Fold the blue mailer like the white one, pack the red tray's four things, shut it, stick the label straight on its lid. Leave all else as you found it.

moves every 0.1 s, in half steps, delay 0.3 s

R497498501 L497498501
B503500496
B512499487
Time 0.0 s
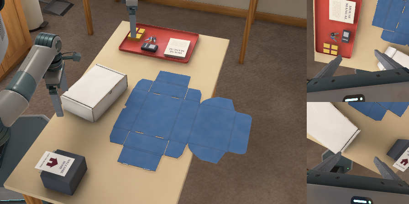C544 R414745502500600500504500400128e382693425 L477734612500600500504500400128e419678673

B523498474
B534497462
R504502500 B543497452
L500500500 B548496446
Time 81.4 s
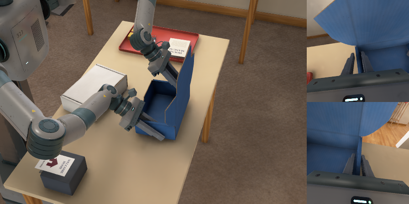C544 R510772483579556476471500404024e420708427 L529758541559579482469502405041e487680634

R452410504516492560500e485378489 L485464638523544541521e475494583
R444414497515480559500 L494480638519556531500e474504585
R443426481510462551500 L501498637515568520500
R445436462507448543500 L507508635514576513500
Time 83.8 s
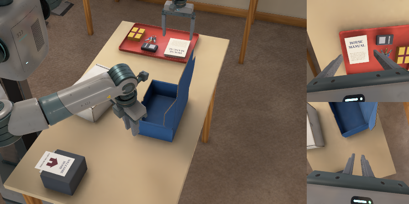C544 R482734457505598517567509426024e400676414 L529759628500600501404500527121e466683685

L497546501
L498524499
hold
hold
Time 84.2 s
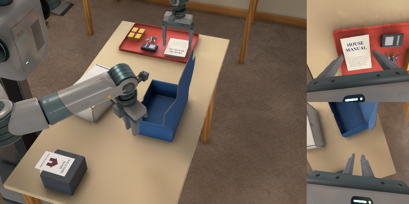C544 R482734457505598517567509426024e400676414 L529773629500600500404500527116e467688685

R498498499
L498498499500500500496
hold
L498498499500500500496
hold
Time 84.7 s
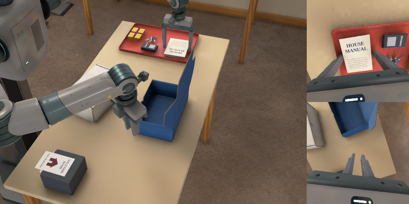C544 R482734457505598517567509426024e400676414 L529775628500600500404500527116e467690685

L497498501500500500496
hold
L497498501500500500496
hold
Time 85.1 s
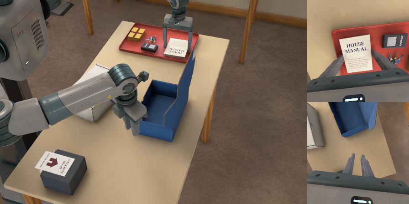C544 R482734457505598517567509426024e400676414 L529775628500600500404500527109e467690685

L498494499500500500496
L498476499
L498454499
L498438499
L498434499
L497450501
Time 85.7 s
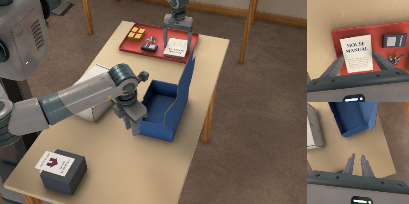C544 R482734457505598517567509426024e400676414 L529775629500600500404500527105e467690685

hold
L497486501
hold
hold
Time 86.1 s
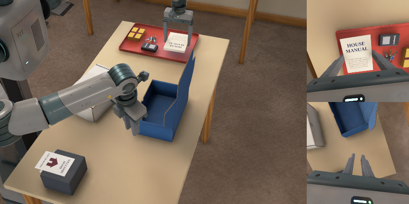C544 R482734457505598517567509426024e400676414 L529766628500600500404500528105e466687686

hold
L492468464e514482478
L486440430e525466461
L480430394e536458441
